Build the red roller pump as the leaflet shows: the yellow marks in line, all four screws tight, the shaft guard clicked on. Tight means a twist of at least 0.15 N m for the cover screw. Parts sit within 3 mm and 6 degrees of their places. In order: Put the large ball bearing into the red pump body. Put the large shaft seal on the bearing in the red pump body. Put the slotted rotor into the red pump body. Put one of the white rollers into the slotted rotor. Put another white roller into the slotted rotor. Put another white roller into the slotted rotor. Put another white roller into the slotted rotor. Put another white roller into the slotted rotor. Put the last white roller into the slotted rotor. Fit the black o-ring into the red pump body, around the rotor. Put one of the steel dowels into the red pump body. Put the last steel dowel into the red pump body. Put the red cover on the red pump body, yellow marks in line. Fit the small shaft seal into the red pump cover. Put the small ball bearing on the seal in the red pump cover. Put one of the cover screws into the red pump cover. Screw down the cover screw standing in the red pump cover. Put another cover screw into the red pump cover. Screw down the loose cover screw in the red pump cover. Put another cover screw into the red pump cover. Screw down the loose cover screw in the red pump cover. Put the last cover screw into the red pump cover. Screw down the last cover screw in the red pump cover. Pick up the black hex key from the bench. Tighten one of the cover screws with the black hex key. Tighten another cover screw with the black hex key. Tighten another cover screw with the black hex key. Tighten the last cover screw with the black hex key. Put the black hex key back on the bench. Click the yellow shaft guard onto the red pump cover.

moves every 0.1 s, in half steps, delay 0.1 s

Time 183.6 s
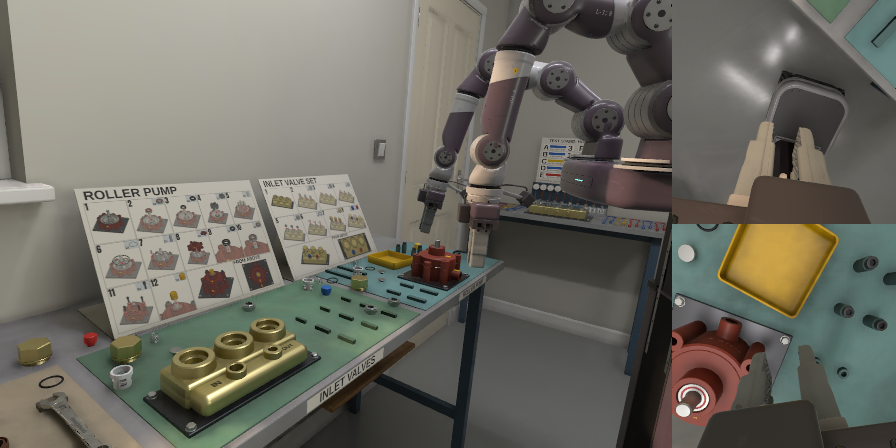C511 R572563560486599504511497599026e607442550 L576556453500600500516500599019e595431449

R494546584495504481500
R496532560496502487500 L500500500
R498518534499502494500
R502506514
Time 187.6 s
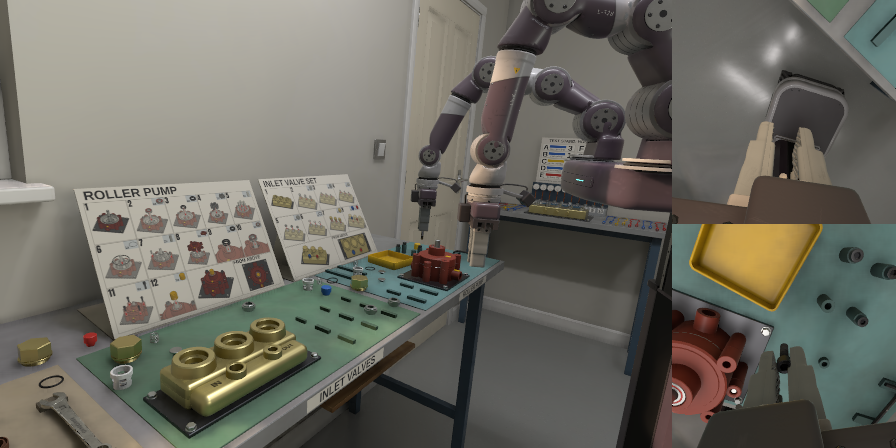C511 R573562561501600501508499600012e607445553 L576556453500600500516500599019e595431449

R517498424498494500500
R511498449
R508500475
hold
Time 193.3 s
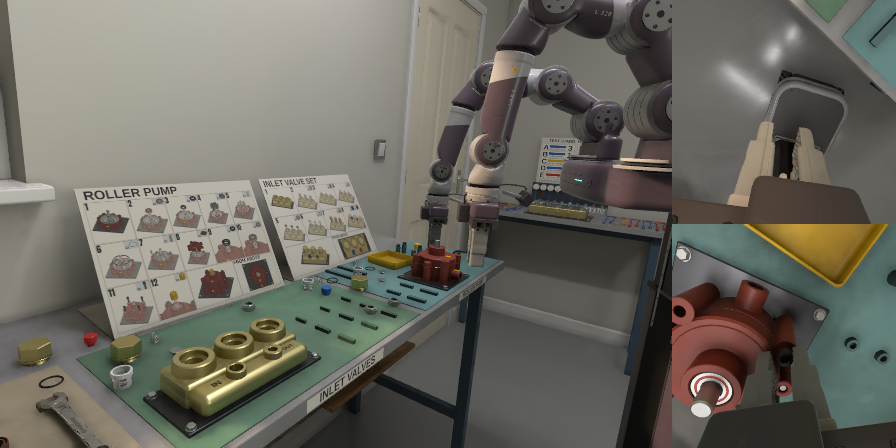C511 R579572547501600500505500600016e603449542 L576556454500600500516500599019e595431449

R452500508
R456500497
R484500485
R525498482
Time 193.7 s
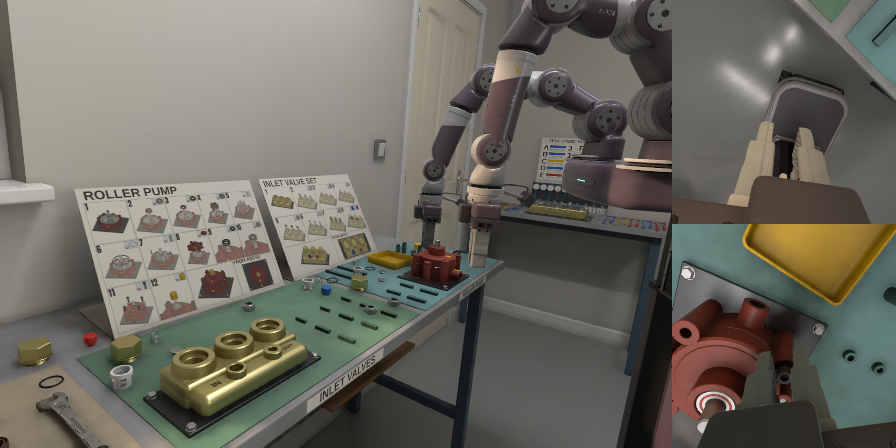C511 R572572547501600500505500600016e602452543 L576556453500600501516499599019e595431449

R552496491
R548496502
R522496516
R479498517
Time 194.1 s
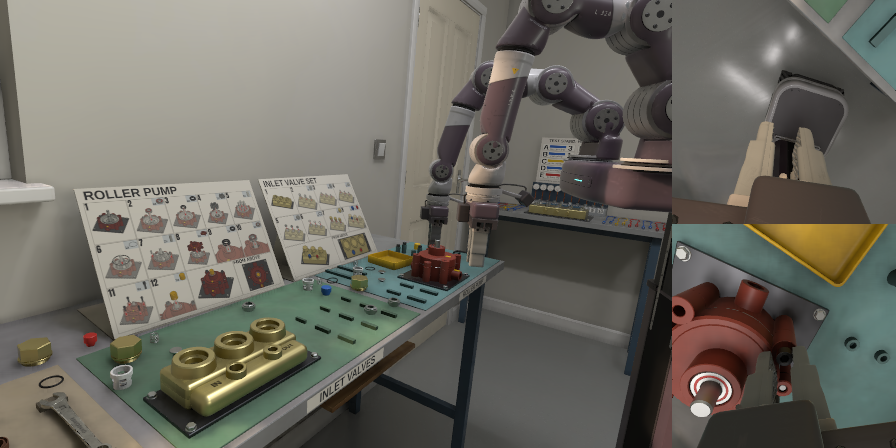C511 R579572547501600500505500600016e603449542 L576556454500600500516500599019e595431449

R452500510
R456500497
R484500485
R527498482
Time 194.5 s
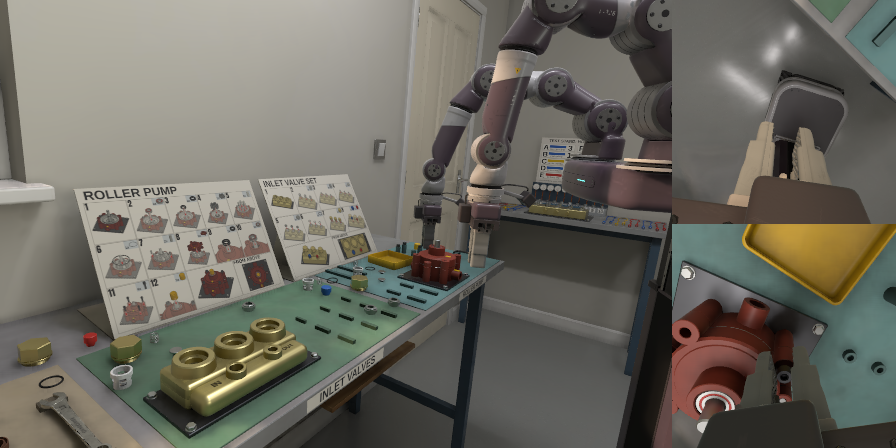C511 R572572547502600500505500600016e602452543 L576556453500600501516499599019e595431449

R552496491
R548496502
R520496516
R479498517
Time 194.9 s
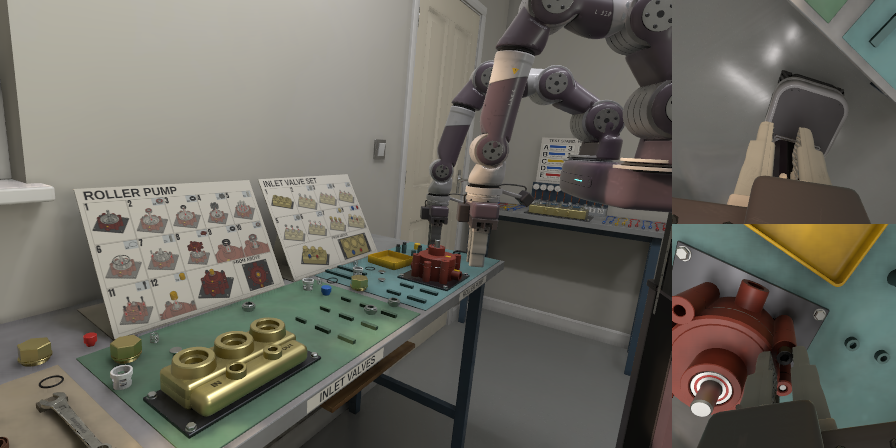C511 R578572547501600500505500600017e603449542 L576556454500600500516500599019e595431449

R452500510
R456500497
R482500485
R525500484
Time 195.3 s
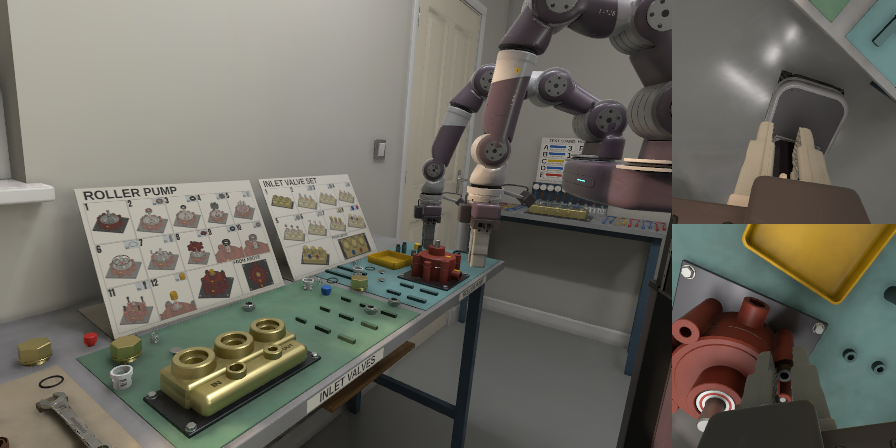C511 R573572547502600499505500600016e602452543 L576556453500600501516499599019e595431449

R550496490
R548496502
R520498516
R479498517
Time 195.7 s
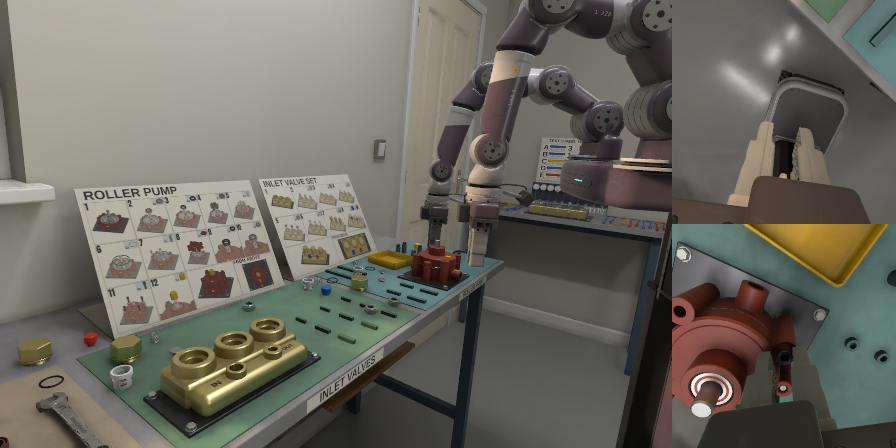C511 R579572547501600500505500600016e604450542 L576556453500600500516500599019e595431449

R454500510
R456500497
R482500485
R525498484
